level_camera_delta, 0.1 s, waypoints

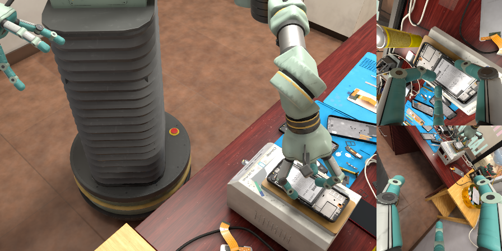R -327 510 680, 74 62 -25, -24 -11 -96, 142, tips 0 -82 147, 71 41 147, -71 41 147. L 256 650 440, 28 93 -25, -92 19 -33, 52, tips 0 43 147, 13 -8 127, -36 -24 146. Camera 822, 0 73 68, 100 0 0

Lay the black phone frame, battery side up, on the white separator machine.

L500505499500501500485t500483495i500500499m514519494
